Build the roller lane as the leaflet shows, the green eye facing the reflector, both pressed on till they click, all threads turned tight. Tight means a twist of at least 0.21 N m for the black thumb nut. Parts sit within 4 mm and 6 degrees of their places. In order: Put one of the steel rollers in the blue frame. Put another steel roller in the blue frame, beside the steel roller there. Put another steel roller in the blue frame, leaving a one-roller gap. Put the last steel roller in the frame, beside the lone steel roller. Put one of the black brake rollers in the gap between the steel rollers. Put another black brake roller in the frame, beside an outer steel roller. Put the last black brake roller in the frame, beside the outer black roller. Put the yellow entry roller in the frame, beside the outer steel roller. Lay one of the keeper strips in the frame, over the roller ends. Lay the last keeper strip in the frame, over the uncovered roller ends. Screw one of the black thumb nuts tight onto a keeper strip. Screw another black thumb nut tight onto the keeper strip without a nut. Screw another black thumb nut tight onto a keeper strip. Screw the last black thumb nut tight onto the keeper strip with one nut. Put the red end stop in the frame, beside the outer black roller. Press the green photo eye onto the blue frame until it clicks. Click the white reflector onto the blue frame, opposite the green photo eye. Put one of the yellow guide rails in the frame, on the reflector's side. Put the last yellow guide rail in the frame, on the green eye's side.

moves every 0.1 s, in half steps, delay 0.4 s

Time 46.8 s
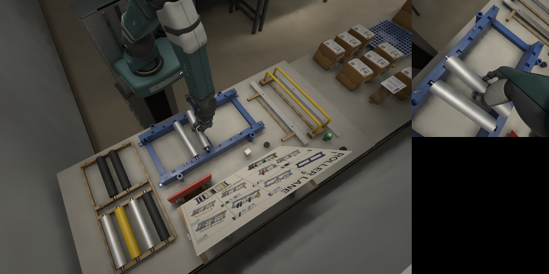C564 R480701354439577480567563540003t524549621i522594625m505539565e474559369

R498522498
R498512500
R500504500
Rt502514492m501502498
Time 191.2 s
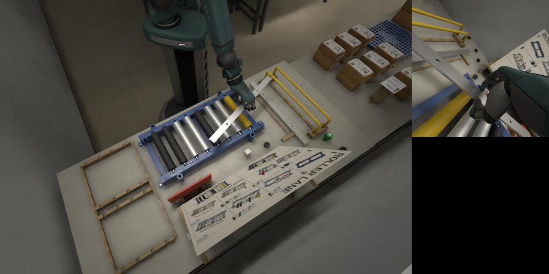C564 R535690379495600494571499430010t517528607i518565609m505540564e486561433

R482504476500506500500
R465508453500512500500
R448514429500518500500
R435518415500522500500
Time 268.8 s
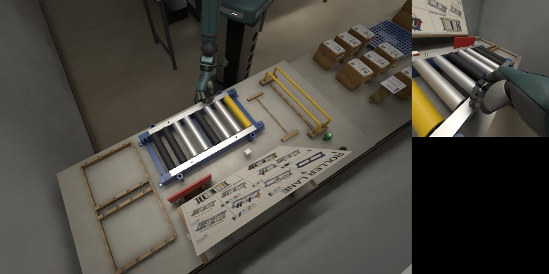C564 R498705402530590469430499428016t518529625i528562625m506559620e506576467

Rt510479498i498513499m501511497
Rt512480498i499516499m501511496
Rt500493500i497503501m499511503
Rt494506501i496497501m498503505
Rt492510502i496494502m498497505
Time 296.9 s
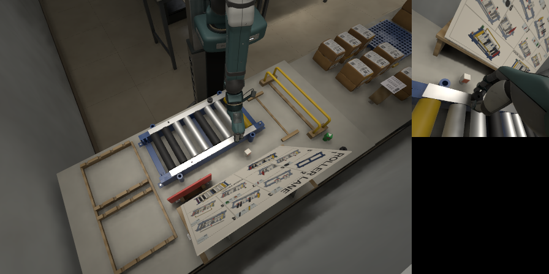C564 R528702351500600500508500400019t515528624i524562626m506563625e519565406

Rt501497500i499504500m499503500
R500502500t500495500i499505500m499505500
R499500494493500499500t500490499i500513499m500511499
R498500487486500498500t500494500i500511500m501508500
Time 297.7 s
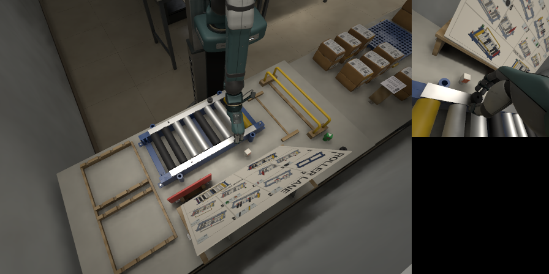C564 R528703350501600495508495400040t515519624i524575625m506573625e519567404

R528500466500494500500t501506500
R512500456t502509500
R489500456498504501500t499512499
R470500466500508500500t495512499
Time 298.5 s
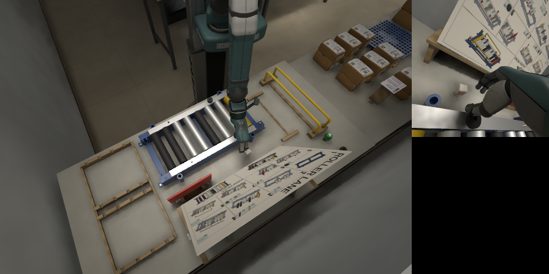C564 R530703339501600493509493401037t519523624i524575626m506574626e520570402

R511500539500498500500t502494501
R529500530500494500500t503494501
R540500509500490500500
R543500488500490500500t507498501
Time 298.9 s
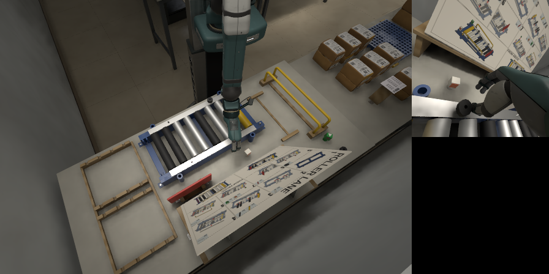C564 R524703344501600493505493400036t513524624i524575626m506574626e517569403

R530500467t508502500
R513500454t506507500
R489500456500504500500t502510499
R471500465500508500500t498511499
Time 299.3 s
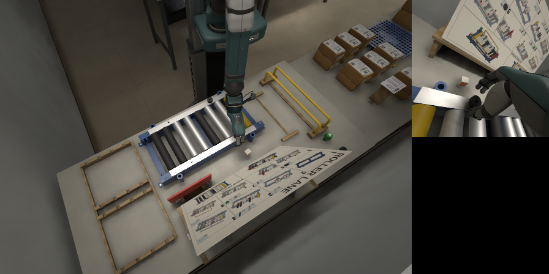C564 R530703347501600493511493401047t512512625i524575626m506574626e521568403

R459500489500510500500t494508499
R458500510498508501500t492503499
R471502532t492499500
R490502543500502500500t494496501
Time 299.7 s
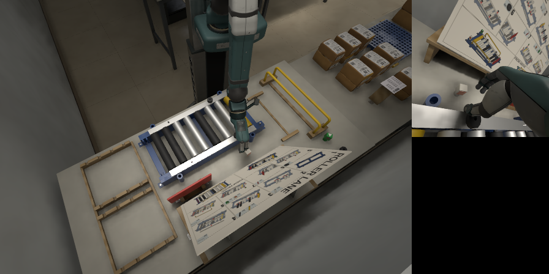C564 R530703339501600493509493401039t523521624i524575626m506574626e520570402

R512500538500498500500t497495501
R530500530500492500500t499493501
R541500511500490500500t503494501
R544500489500492500500t507496501
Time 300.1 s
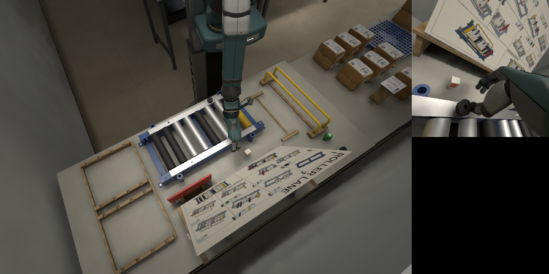C564 R524703344501600493505493400034t513526623i524575626m506574626e517569403

R530502467500494500500t509501501
R513500454t509506500
R489500452499504498500t505511499
R471500463499508498500t499514499
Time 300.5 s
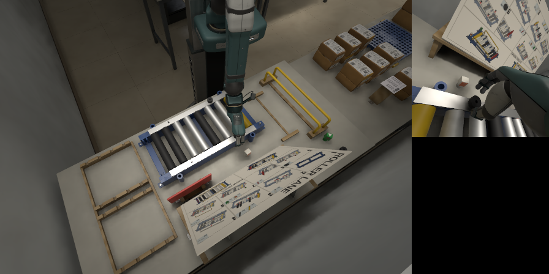C564 R530703347501600493511493401047t508512624i524575626m506574626e521568403

R460500486500508500500t494511499
R458500510500508500500t491505500
R470500530t492500500
R489502541t494496500
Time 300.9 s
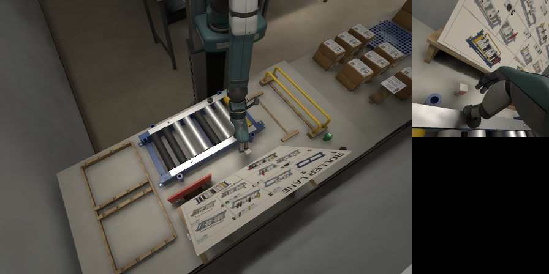C564 R530703339501600493509493401041t524519624i524575626m506574626e520570402

R512502538498496501500t498495501
R530500530500492500500t501494501
R541500511500490500500t503495501
R543500488500492500500t507497501
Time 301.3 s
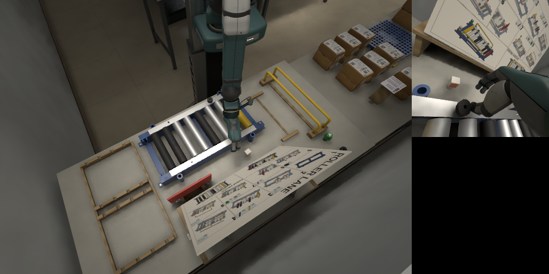C564 R524703344501600493505493400034t513525623i524575626m506574626e517569402

R530500467500494500500t509501500
R513500454t508507500
R490498453499504498500t504511499
R471498463499508498500t499513499
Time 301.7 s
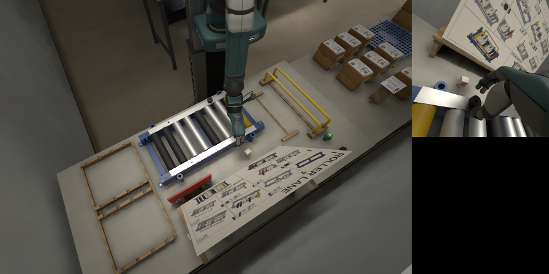C564 R530703347501600493511493401047t510512625i524575626m506574626e521568403

R460500486500510500500t495510499
R458502510500508500500t493505500
R470502530t492500500
R487502542t493496501
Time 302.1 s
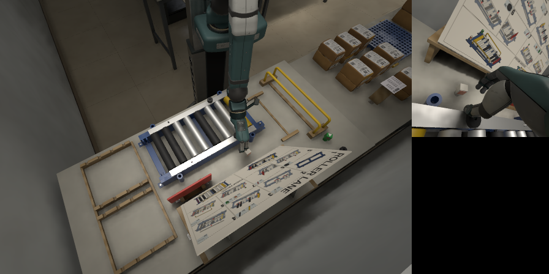C564 R530703339501600493509493401040t523520624i524575626m506574626e520570402

R511500539500496500500t496494501
R530500530500492500500t499492501
R540500509500490500500t502493501
R541500488500492500500t507495501
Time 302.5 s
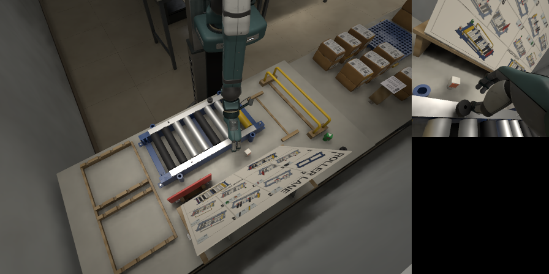C564 R524703344501600493505493400032t514527623i524575626m506574626e517569402

R530500467t510500501
R514500453t510506500
R490500453497504499500t506512499
R471500463498508501500t500514499
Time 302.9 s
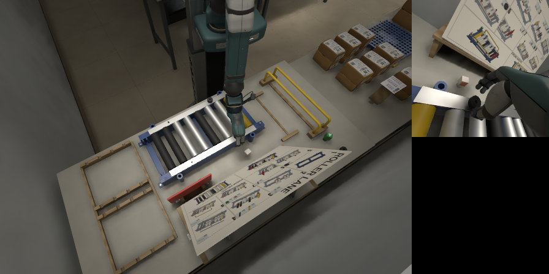C564 R530703347501600493511493401047t508512624i524575626m506574626e521568403

R460500486500508500500t495512499
R459500507500508500500t492505499
R472500512t492500500
Rt493497501
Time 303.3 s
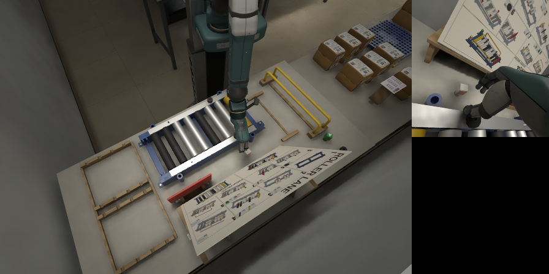C564 R530703339501600493509493401040t524519624i524575626m506574626e520570401

Rt497495501
R499500498500500500500t500495501
hold
R500500500
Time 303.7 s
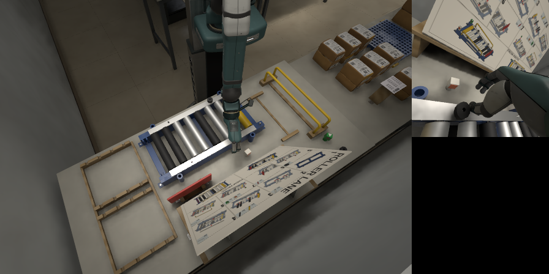C564 R524703341501600493505493400035t515524624i524575626m506574626e517570402

R501500511
R498500528
R504500540500498500500
R521500539500494500500t502497500
R527500527500494500500t503496500
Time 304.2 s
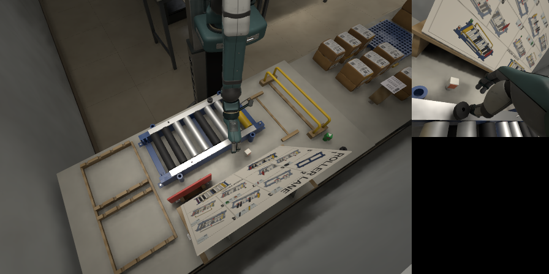C564 R524703340501600493505493400040t515520625i524575626m506574626e517570402

R517500512
Rt506500500
Rt505502500
Rt504503500
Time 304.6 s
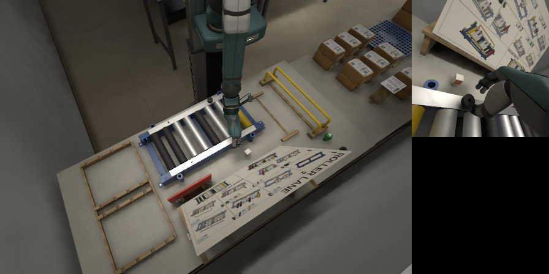C564 R526703348501600493507493401040t510519624i524575626m506574626e519568403

R511500495500498500500t503504500
R527500487500494500500t501504500
R532500475500494500500t501505500
R522500460t501507500
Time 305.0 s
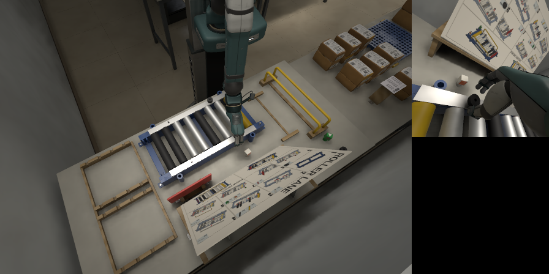C564 R527703348501600493508493401044t516516624i524575626m506574626e519568403

R509500460t499509500
Rt497509499
Rt495507499
Rt497502499
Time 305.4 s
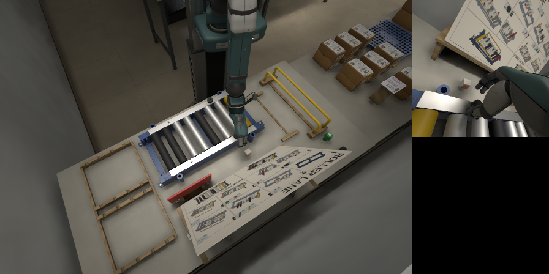C564 R532704345501600493511493401046t518514625i524575626m506574626e521569402

Rt497499500
R492500493
R476500483500504500500t498497500
R462500487500508500500t497496500
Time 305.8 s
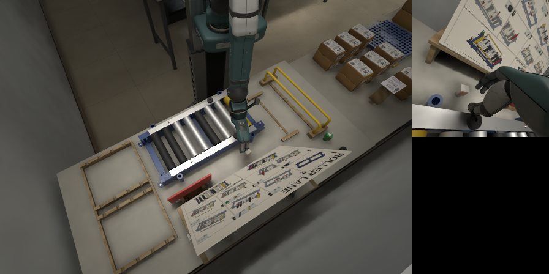C564 R532703341501600493511493401036t517524624i524575626m506574626e521570402

R456500502500510500500t497496500
R466500512500508500500t497495500
R482500509
Rt500496501
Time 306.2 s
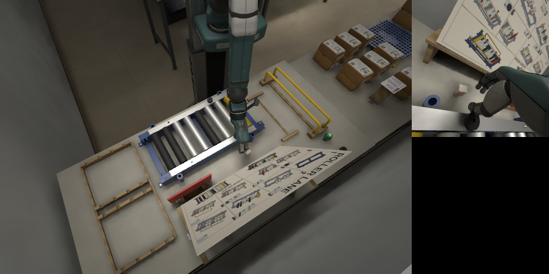C564 R530703339501600493509493401037t516523624i524575626m506574626e519570401

Rt501499501
Rt502501500
R498500510
R496500529
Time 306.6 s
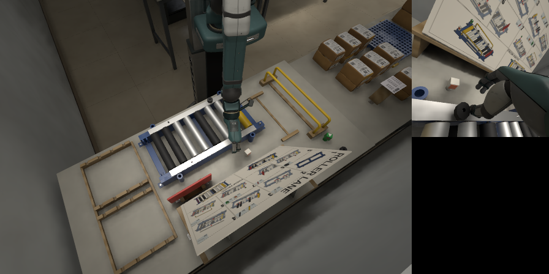C564 R524703340501600493505493400041t513519624i524575626m506574626e517570402

R506500539500498500500
R523500538500494500500
R537500520500492500500t503497501
R545500500500490500500t507497501
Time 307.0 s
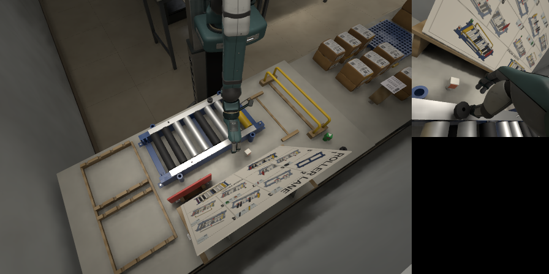C564 R524704342501600493505493400040t514520624i524575626m506574626e517569402

R539500480t513497502
R528500462t520501502
R507498456t527508502
R487498455499506498500t532518502
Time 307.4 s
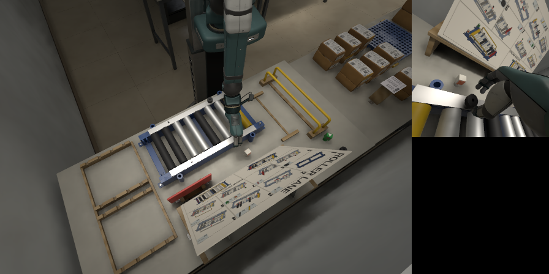C564 R528704347501600493509493401040t503519623i524575626m506574626e520568403

R468498462497510499500t528528500
R457498477496512497500t523535498
R462498494495512498500t517541497
R475498512t510544495
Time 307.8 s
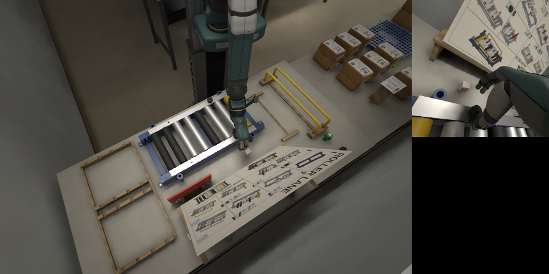C564 R531704343500600494512494401063t506497623i524575626m506574626e521570402

R493498521497502499500t506545493
R514498520497496499500t503541491
R531496505497494499500t501534491
R539494485497492499500t501529492
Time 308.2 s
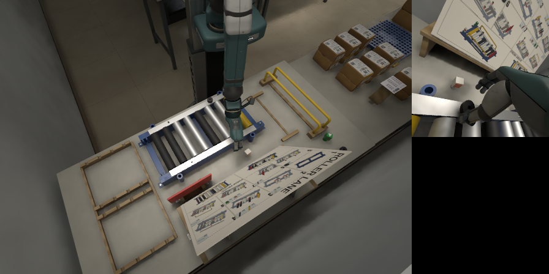C564 R525704344501600494506494400058t527501624i524575626m506574626e517569402

R539494465497494499500t502526493
R520500454t497515496
R497500459500502500500t491485505
R478498464500506500500t491476507
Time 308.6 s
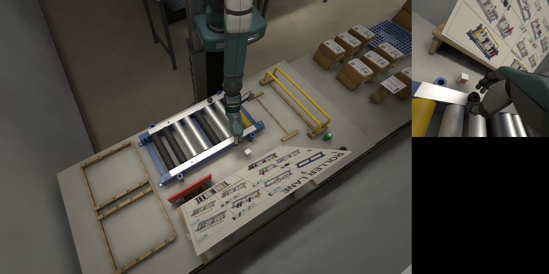C564 R528704349501600494510493401035t526525623i524575626m506574626e520568403

R466500481500510500500t492478506
R458500501500510500500t496488502
R465500511500508500500
R480500510t499496500
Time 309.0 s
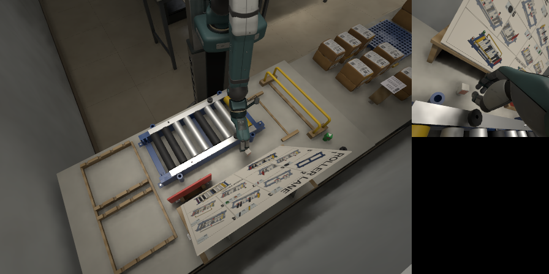C564 R531703340501600493511493401023t521537621i524575626m506574626e520570401

Rt500497500
Rt500497500
Rt500497500
R498490501499498503500
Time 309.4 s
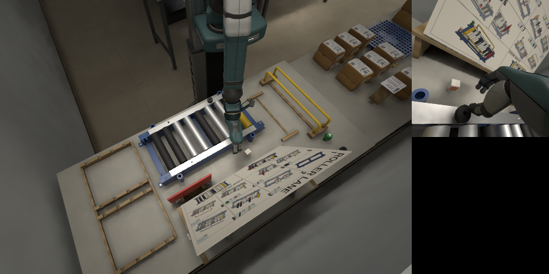C564 R524703340501600493505493400038t515521624i524575626m506574626e517570402

R495472498500496504500
R499468507500486513500
R512484525501466524500t500501500
R522500540502450535500
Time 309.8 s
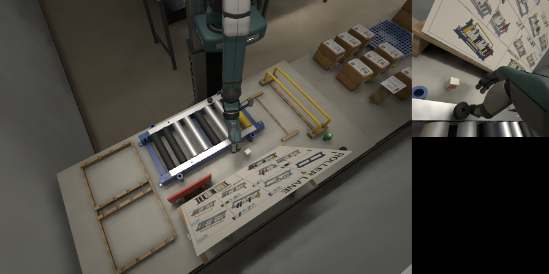C564 R524703340501600493505493400040t515519624i524575626m506574626e517569402

R527508545502444539500
R521514539500454531500
R515528526501468520500
R509530513501484511500
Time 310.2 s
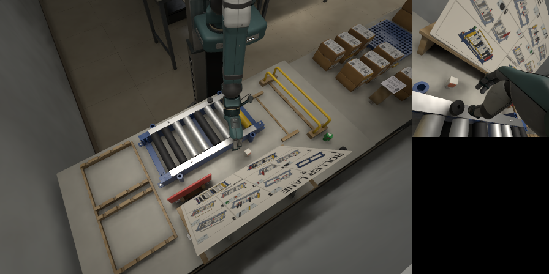C564 R525699344489599492522495403041t515518624i524575626m506574626e519565406

R504516504500494504500
hold
R501500502500500500500
hold
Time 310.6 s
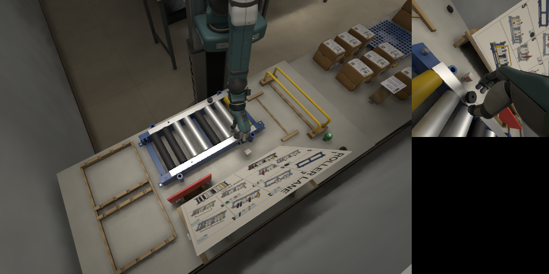C564 R527703350472595487550503413041t515519624i524575626m506574626e522567404

Rt506501501i497498500m498498500
hold
Rt504501500
hold
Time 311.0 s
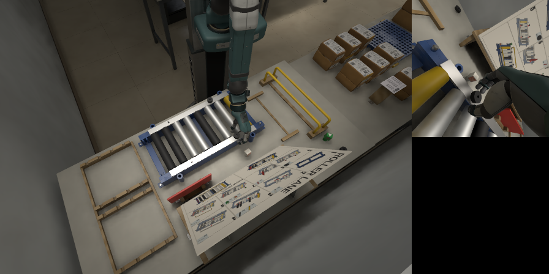C564 R528704351472595486551503414041t515519624i524575626m506574626e522567404

hold
hold
hold
hold
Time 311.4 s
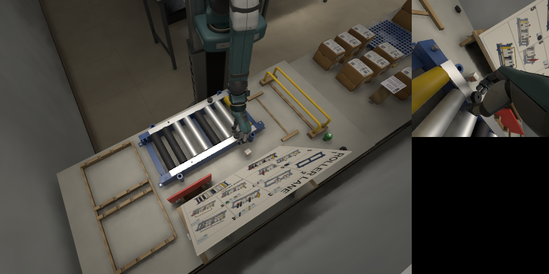C564 R528704351472595486551503414037t520520625i521573626m504572625e522567404

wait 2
Rt500514500i500487500m500486500
Rt502531495i500477493m500478491
Rt503536489i500477492m500478490
Rt504542480i499477491m501480487
Ri498478490m501480487
hold
Rt502540480i498478491
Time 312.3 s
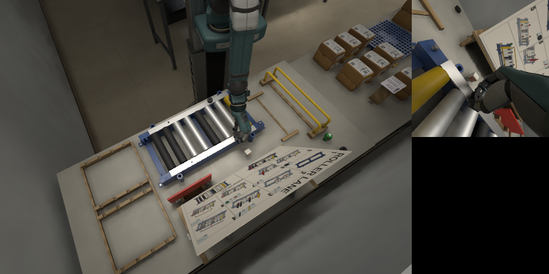C564 R528704351472595487551503414018t521529625i522564625m504559622e522567404

Rm500485491
Rt500541480
hold
hold
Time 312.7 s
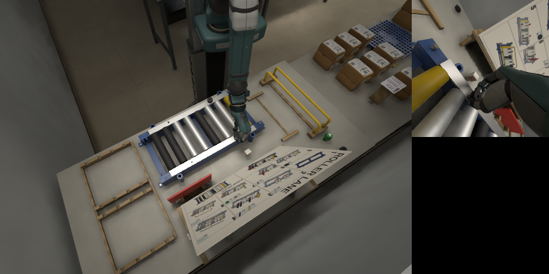C564 R527704351472595487551503414016t523529625i523564625m505558622e522567404

R502500499502510495500
R502500499505520487500
R501498497508530480500
R498498496510536475500
R498500496507540474500
